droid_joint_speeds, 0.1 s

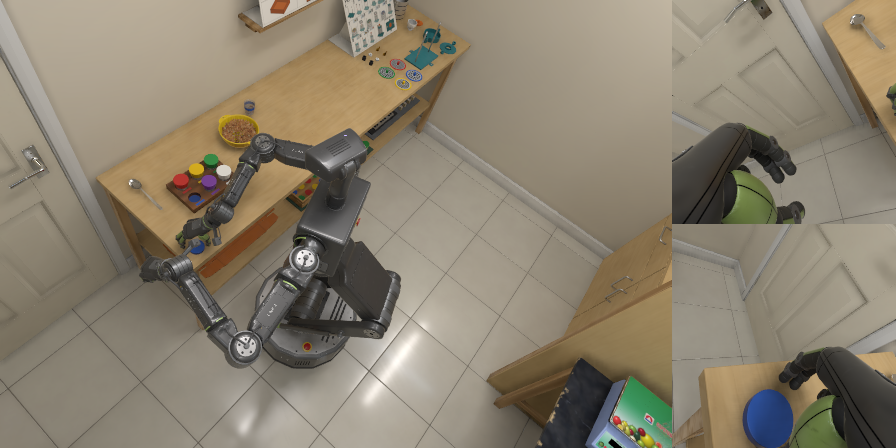R joints 87 -5 -100 85 52 -66 74, 459 179 26, 0 -1 -100, 88 47 0, 73, tips 15 2 125, 23 91 125, 6 91 125, -10 40 66, -21 39 59. L joints 101 86 -88 114 81 -67 25, 447 391 164, -1 0 -100, -100 9 1, 26, tips 15 -26 125, 24 -67 126, 6 -67 126, -10 -40 66, -21 -39 60. Torso joints 338. Base. Camera -75 859 1551, 5 -55 -83, -92 -34 18

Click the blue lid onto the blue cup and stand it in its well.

[-0.31, 0.00, 0.14, -0.08, -0.27, -0.08, -0.12, 0.24, 0.000, 0.000, 0.000, 0.000, 0.000, 0.000, 0.000, 0.000, 0.000, 0.000, 0.000, 0.000, 0.000, 0.000, 0.000, 0.00, 0.00, 0.00, 0.00, 0.00, 0.01, 0.00, 0.73, 0.000, 0.000, 0.000, 0.000, 0.000, 0.000, 0.000, 0.000, 0.000, 0.000, 0.000, 0.000, 0.000, 0.000, 0.000, 0.001, 0.000, 0.000, 0.00]
